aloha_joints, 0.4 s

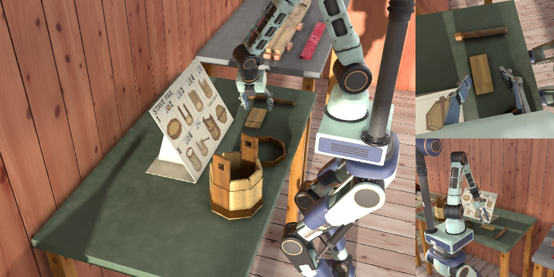R joints -22 17 -7 132 -32 46 -55, 351 -31 896, -5 -45 -89, -99 -9 10, 77. Torso joints 320. Base. Camera -81 1519 1856, 31 -76 -57, -93 -36 -3
[-0.386, 0.302, -0.122, 2.301, -0.562, 0.805, -0.966, 0.56, 0.320, 0.000, 0.000, 0.000]

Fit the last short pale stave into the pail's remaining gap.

[-0.695, 0.566, -0.172, 2.201, -0.739, 1.037, -0.507, 0.56, 0.319, 0.000, 0.000, 0.000]
